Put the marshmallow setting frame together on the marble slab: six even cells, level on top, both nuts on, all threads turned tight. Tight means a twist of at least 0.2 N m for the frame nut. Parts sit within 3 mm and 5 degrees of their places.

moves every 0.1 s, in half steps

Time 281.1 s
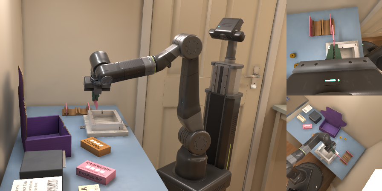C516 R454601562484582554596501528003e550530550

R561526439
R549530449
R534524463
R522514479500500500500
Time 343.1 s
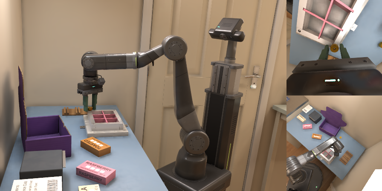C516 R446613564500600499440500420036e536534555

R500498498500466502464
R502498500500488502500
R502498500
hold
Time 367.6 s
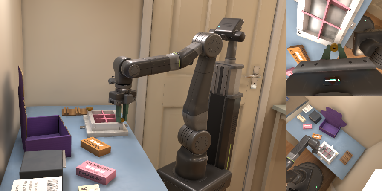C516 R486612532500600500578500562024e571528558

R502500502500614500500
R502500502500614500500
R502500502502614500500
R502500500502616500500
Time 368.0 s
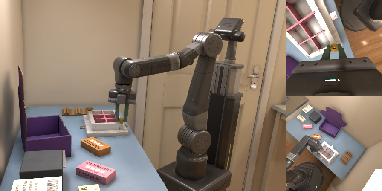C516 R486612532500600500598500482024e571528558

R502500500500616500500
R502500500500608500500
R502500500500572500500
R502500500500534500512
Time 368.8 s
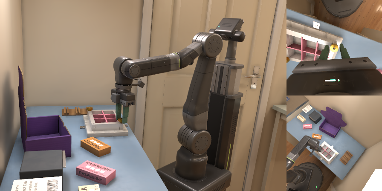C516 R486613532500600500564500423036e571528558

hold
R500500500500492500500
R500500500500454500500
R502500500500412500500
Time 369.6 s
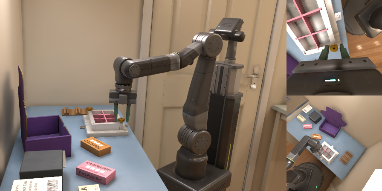C516 R486613533500600500598500520036e571528558

R500500502500390500500
R500500502500390500500
R500500500500390500500
R500500500500390500500
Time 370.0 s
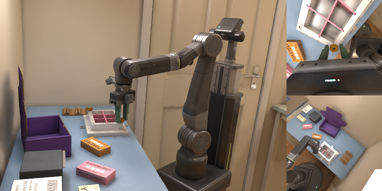C516 R486613533500600500551500586036e571528558

R500500500500390500500
R500500500500390500500
R500498498502390500500
R500498498502390500500
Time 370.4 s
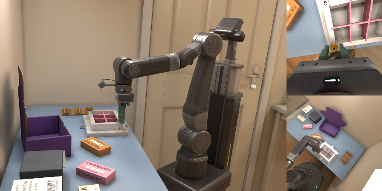C516 R485612533500600500470500595036e571528558

R500500500500390500500
R500500500500390500500
R500500500500390500500
R500500498500390500500
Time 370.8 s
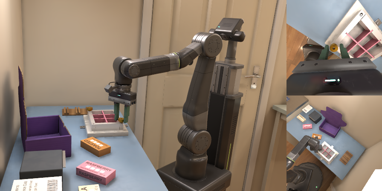C516 R485613533500600500409500541036e570528558

R502500500500390500500
R502500500500390500500
R500500500500390500500
R500500498500390500500
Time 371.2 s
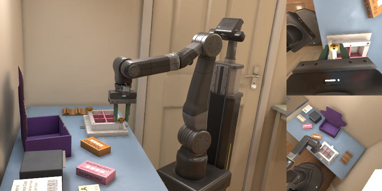C516 R485613533500600500408500460036e570528558

R502498500500390500500
R502498500500390500500
R500500500500390500500
R500500500500396500500
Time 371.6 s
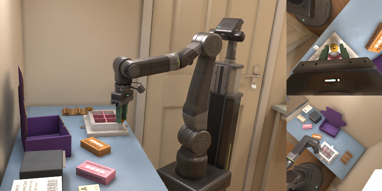C516 R485613533500600500468500405036e570528558

R500500500500430500500
R500500500500466500464
R500500500500488500500
hold
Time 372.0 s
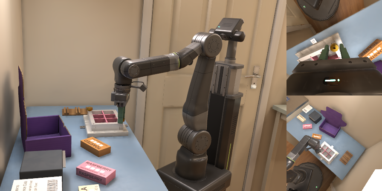C516 R485613533500600500492500400036e570528558

hold
hold
hold
hold
hold
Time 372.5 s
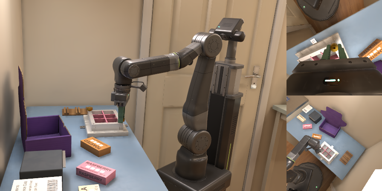C516 R485613533500600500492500400024e570528558

R502500500500546502500
R502500500500592502500
R502500500500610500500
R502500500500610500500
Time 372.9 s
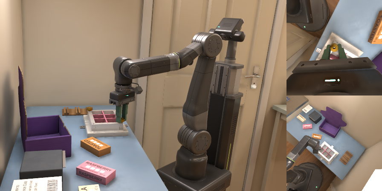C516 R485613533500600500432500426024e571528558

R502500500500610500500
R500500498500610500500
R500500498500610500500
R500500498500610500500
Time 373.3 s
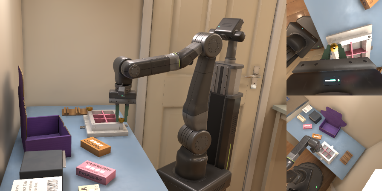C516 R486613533500600500400500500024e570528558

R500500498500612500500
R500500498500612500500
R498500498500610500500
R498500498500610502500
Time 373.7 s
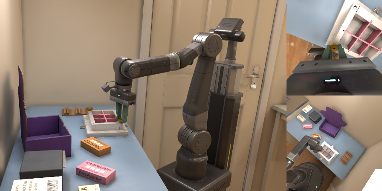C516 R486613533500600500434500575024e570528558

R498500500500610502500
R498500500500610500500
R498500500500610500500
R498500500500610502500
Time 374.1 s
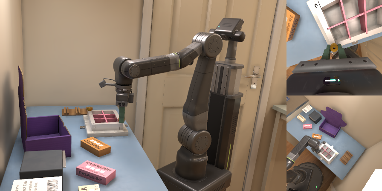C516 R486613532500600500501500600024e571528558

R498500500500610500500
R498500500500610500500
R498500502500612502500
R498500502500612500500
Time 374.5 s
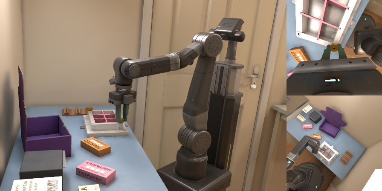C516 R486613532500600499581500558024e571528558

R498500502502610500500
R500500502502610500500
R500500502500610500500
R500500502502610500500
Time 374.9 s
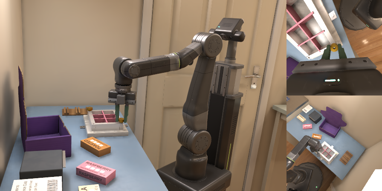C516 R486613532500600500598500479024e571528558

R500500502502610500500
R500500502500604500500
R500500502500570500500
R502500502502534500512
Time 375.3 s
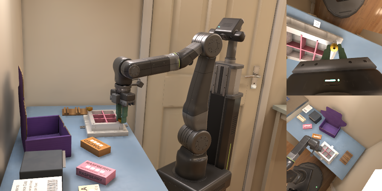C516 R485613532500600500566500425024e570528558

R502500502500512500500
hold
hold
R500500500502492500500
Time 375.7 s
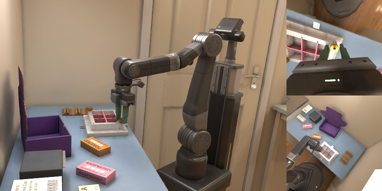C516 R486613533500600500565500424036e571528558

R500500500502454500500
R500500500500412500500
R500498500500394500500
R500498498500390500500
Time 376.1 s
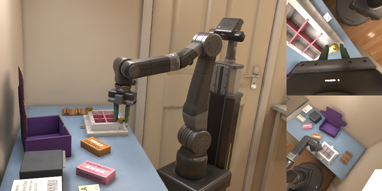C516 R485613533500600500598500478036e571528558

R502500498500390500500
R502500500500390500500
R500500500500390500500
R500500500500390500500
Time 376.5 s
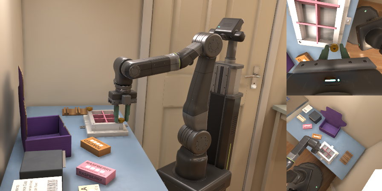C516 R485613532500600500582500558036e571528558

R500500500500390498500
R500498500500390498500
R500500500500390500500
R502500500500390500500
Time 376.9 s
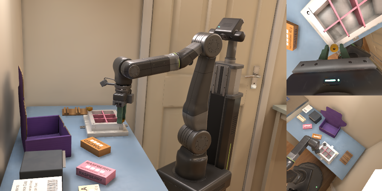C516 R485613533500600500512500599036e570528558

R502500500500390500500
R500500500500390500500
R500500500500390500500
R500498500500390500500
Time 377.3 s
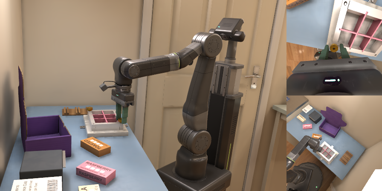C516 R485613533500600500434500575036e570528558

R500498500500390500500
R500500500500390500500
R502500498500390500500
R502500498500390500500
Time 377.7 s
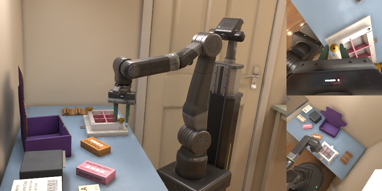C516 R486613532500600500400500502036e570528558

R500500500500390500500
R500500500500390500500
R500500500500390502500
R502500500500390502500
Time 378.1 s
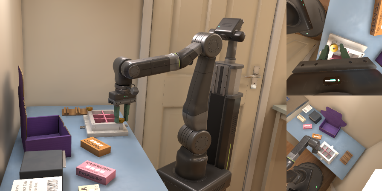C516 R485613533500600500432500427036e570528558

R502498500500390500500
R500498500500396500500
R500500500500428500500
R500500500500466500464
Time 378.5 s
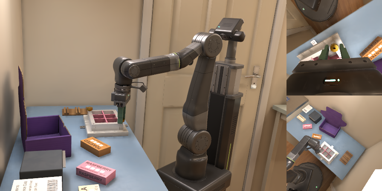C516 R486613533500600500488500401036e571528558

R500500500500488500500
hold
hold
hold
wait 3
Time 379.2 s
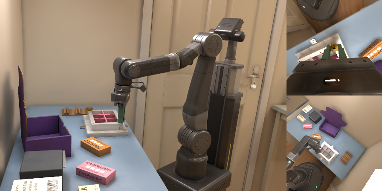C516 R485613532500600500491500400024e570528558

R502500500500548500500
R502500500500594500500
R502500500500608500500
R502500500500610500500
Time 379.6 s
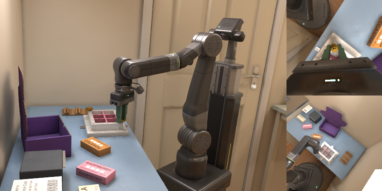C516 R485613533500600500440500420024e571528558

R500500500500610500500
R500500500500610500500
R500500500500610500500
R500500498500610500500
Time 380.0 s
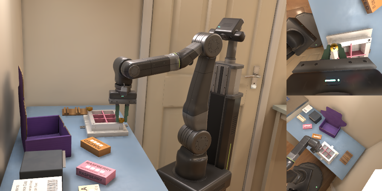C516 R486613533500600500400500491024e570528558

R500500498500610500500
R500500498500610500500
R500500500500610500500
R498500500500610500500
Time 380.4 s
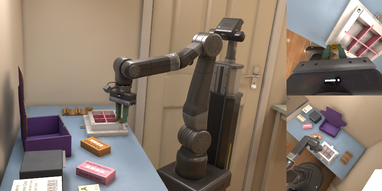C516 R486613533500600500426500568024e571528558

R498500500500612500500
R498500500500612500500
R498500500500610500500
R498500500500610500500
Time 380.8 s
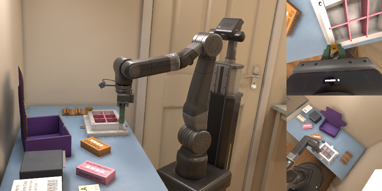C516 R486613532500600500501500600024e571528558

R498500500500610500500
R498500500500610500500
R498500502500610500500
R498500502500610500500
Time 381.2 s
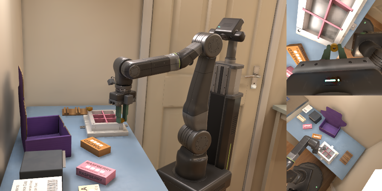C516 R486613532500600500575500566024e570528558

R500500502500610500500
R500500502500610500500
R500500502500610500500
R500500502500612500500
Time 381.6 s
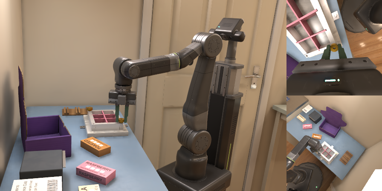C516 R486613532500600500599500489024e570528558

R500500502500612500500
R500500502500604500500
R500500502500570500500
R500500502500534500512
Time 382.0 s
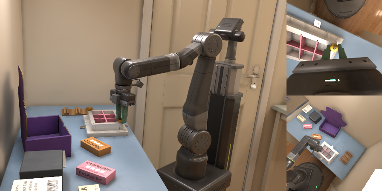C516 R485613532500600500568500426024e570528558

R500500502500512500500
hold
hold
R502500500500492500500
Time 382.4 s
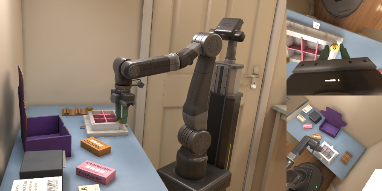C516 R485613533500600500563500423036e570528558

R502500498500454500500
R500500498500412500500
R500500500500392500500
R500500500500390500500
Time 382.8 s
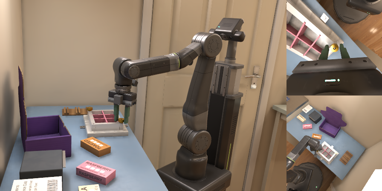C516 R485613532500600500591500458036e570528558

R502498500500390500500
R502498500500390500500
R500500500500390500500
R500500500500390500500
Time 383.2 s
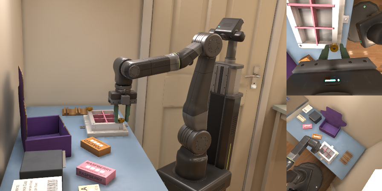C516 R485613533500600500587500548036e570528558

R500500500500390500500
R502500500500390500500
R500500500500390500500
R500498500500390500500
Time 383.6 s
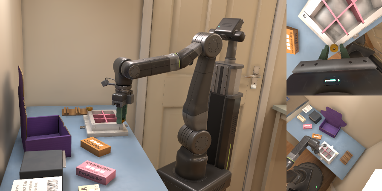C516 R485613533500600500523500597036e570528558

R500500500500390500500
R502500500500390500500
R502500500500390500500
R500498500500390500500
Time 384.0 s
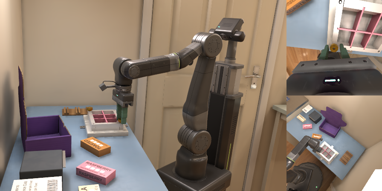C516 R486613533500600500443500582036e570528558

R500500500500390500500
R500500498500390500500
R500500498502390500500
R500500500500390500500
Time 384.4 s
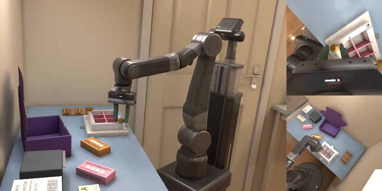C516 R485613532500600500401500513036e570528558

R502500500500390500500
R502498500500390502500
R500498500500390500500
R500500500500390500500
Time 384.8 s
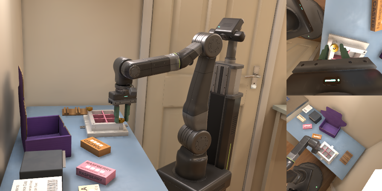C516 R486613533500600500424500435036e570528558

R500500500500390500500
R502500500500396500500
R500500500500430500500
R500500500500466500464
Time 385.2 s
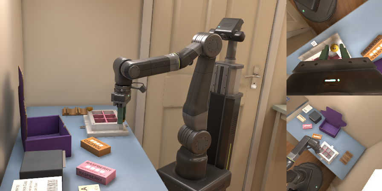C516 R485613533500600500485500401036e570528558

R500498500500488500500
hold
hold
hold
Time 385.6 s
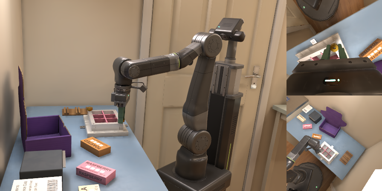C516 R485613533500600500490500400024e570528558

hold
hold
hold
R502500500500546500500
R502500500500592500500
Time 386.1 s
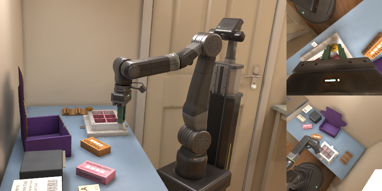C516 R485613533500600500467500406024e570528558

R502500500500608500500
R502500500500610500500
R500500500500610500500
R500500500500610500500
